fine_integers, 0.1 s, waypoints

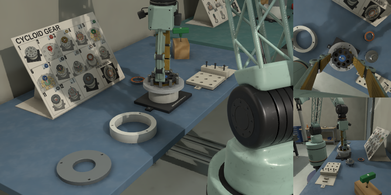R -117 -572 121, 0 0 -100, -74 -67 0, 100. Base. Camera 691 471 653, -52 -73 -44, -81 58 -2
-11748,-57155,12115,28717,-12652,13,9976,0,0,0

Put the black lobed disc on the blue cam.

-11753,-57127,11907,28750,-12707,-53,9907,5,-8,1
